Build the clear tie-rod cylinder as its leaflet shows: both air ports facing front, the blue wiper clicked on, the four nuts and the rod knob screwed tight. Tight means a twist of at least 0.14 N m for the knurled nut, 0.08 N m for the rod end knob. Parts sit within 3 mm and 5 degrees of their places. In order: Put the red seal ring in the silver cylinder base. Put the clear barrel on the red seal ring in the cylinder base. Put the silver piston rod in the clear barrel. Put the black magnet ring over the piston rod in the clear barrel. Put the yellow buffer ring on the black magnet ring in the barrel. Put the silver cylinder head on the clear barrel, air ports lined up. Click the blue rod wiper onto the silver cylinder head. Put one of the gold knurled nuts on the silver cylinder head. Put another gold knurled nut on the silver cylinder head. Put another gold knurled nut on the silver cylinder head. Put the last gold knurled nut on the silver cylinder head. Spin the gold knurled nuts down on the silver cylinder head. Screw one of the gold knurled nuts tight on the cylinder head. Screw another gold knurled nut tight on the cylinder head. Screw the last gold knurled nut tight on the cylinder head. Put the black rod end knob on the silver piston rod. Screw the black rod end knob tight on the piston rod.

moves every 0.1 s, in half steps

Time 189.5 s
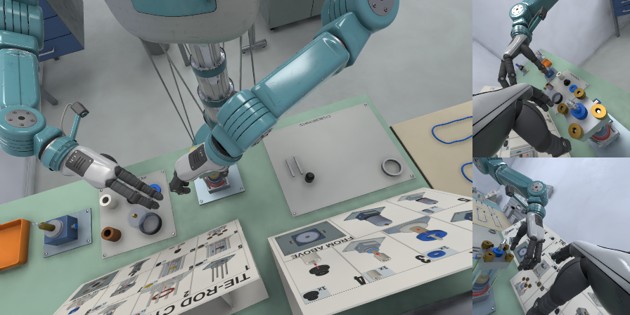C563 R439616295546588489571456445096t515488623i521606624m504606625e373580377 L468627302500600500596500528069t515495624i521411625m504411625e543575356

Lt499500500
Lt500501500
hold
L504502503t501500500
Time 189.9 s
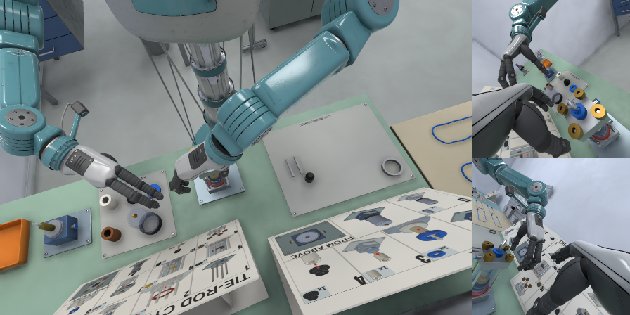C563 R440616295546588489571456445096t515488623i521606624m504606625e373580377 L468627302500600500596500528070t514496624i521411625m504411625e543575356

L524500508
L539500521
L521500552
L488500589
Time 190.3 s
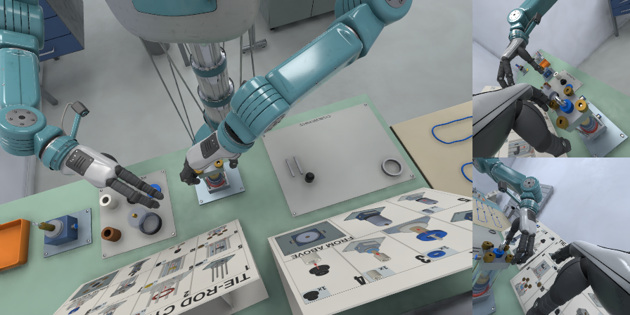C563 R440616295546588489571456445096t515488623i521606624m504606625e373580377 L473627309500600499596500528072t515496624i520407625m504411625e549575360

L471502613
L470504614
L462500566
L454502512
